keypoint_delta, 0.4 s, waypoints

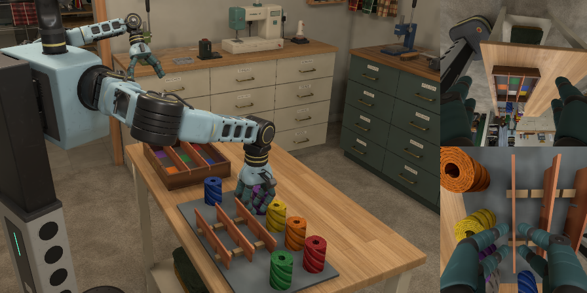R 90 647 970, 0 100 1, -91 0 -42, 11, tips 19 -14 131, 19 13 131, -19 14 131, -19 -14 131. L -300 498 1676, 24 88 -41, 87 0 50, 112, tips 19 66 131, 19 -66 131, -19 -66 131, -19 66 131. Base. Camera 748, 0 44 90, 100 0 0

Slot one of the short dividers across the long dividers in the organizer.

R499541500497499498505499501t500501500i500500500m500500500r500500500 L500500500500500500500500500 B500500500
